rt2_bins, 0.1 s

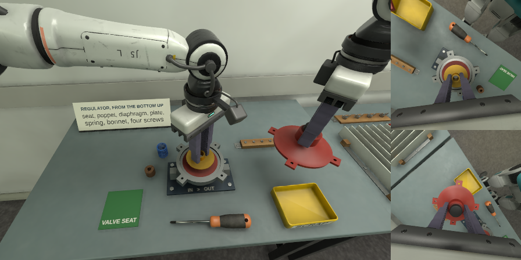R 421 -264 197, 0 0 -100, -76 65 0, 47. L 421 -13 118, 0 0 -100, -70 71 0, 24. Base. Head 0 46. Camera 151 0 488, 70 0 -72, 0 -100 0

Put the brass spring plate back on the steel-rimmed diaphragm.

0 128 128 128 128 128 128 181 128 127 124 128 128 128 255 128 128 128 128 128
